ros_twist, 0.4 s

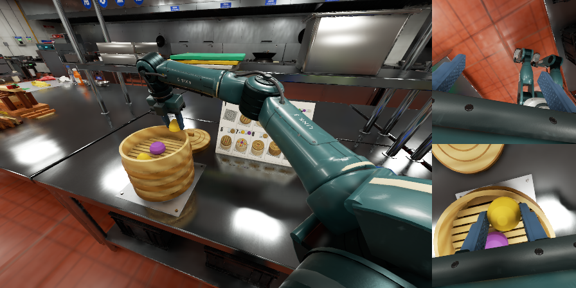R 614 -182 1029, 16 -21 -96, -77 -64 1, 46. L 372 403 1208, 0 0 -100, 0 -100 0, 110. Base. Head -32 34. Camera 105 -47 1283, 70 -44 -56, -53 -85 0

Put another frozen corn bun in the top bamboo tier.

right_twist: {linear: {x: 0.057, y: 0.063, z: -0.006}, angular: {x: 0.01, y: 0.00, z: 0.05}}
right_gripper: {position: 0.036}
left_twist: {linear: {x: 0.000, y: 0.000, z: 0.000}, angular: {x: 0.00, y: 0.00, z: 0.00}}
left_gripper: {position: 0.110}
cmd_vel: {linear: {x: 0.000, y: 0.000}, angular: {z: 0.000}}
head: {pan: 0.00, tilt: 0.00}
